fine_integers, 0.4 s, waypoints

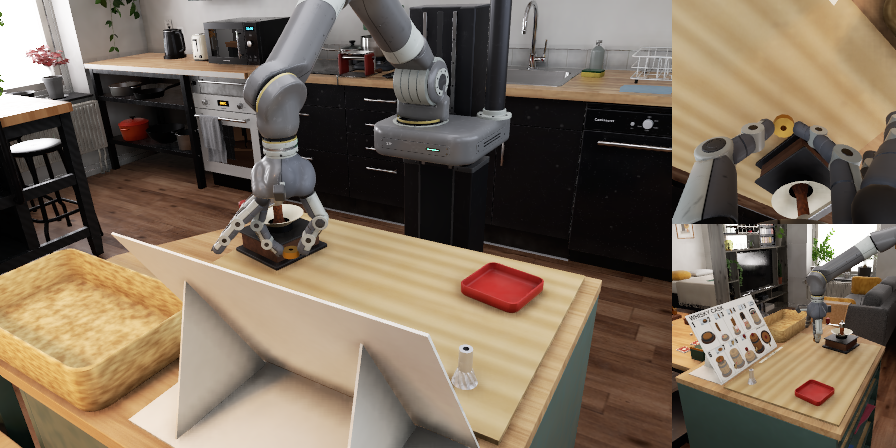R 687 68 84, 0 0 -100, 57 -82 0, 24, tips 0 -25 175, 30 126 155, 0 22 178, -30 122 159. Base. Camera 1361 702 534, -72 -56 -41, -59 80 -6
68712,6850,8432,29970,9403,55,2389,0,-2517,17514,3034,12627,15509,0,2202,17753,-3034,12168,15941,0,0,0

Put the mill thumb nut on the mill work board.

68741,6877,5223,29959,9433,175,948,0,-829,16905,3034,12633,15502,0,-616,16557,-3034,12174,15934,-18,0,5
